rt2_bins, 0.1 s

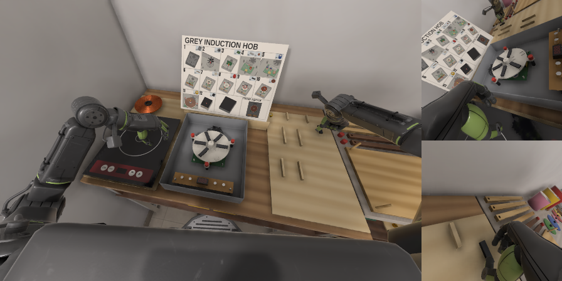R 558 -518 19, 0 0 -100, 44 -90 0, 12, tips 18 28 106, 18 66 108, 6 44 74, -10 40 66, -21 39 59. L 399 222 108, 3 -1 -100, -59 81 -3, 37, tips 15 -21 124, 23 -73 125, 7 -72 125, -10 -40 66, -22 -39 60. Base. Head 3 55. Camera 95 3 549, 57 3 -82, 5 -100 0

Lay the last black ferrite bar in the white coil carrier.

0 129 129 128 128 128 128 224 128 128 128 128 128 128 128 128 128 128 128 128 128 128 128 128 128 128 128 128 128 157 128 128 128 128 128 128 128 128 128 128 128 128 128 128 128 128 128 128 128 128
